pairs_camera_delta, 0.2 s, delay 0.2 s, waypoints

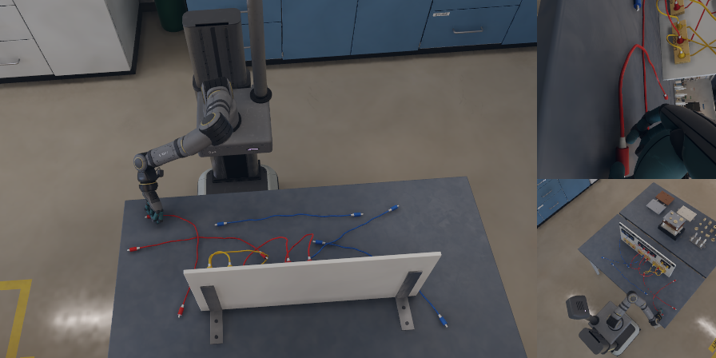R -424 144 1793, -37 74 56, 62 65 -44, 16, tips 15 19 90, 15 59 92, 5 36 60. Base. Camera 1574, -3 -54 -84

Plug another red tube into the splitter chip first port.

position x=+6 y=-9 z=-37 rotation rx=-1.4 ry=+1.5 rz=+5.3 grip=+1 thumb thumb_x=+0 thumb_y=-1 thumb_z=+0 index index_x=-1 index_y=+0 index_z=+0 middle middle_x=+0 middle_y=+0 middle_z=+2 | base forward=+0 left=-1 turn_left=+0.0
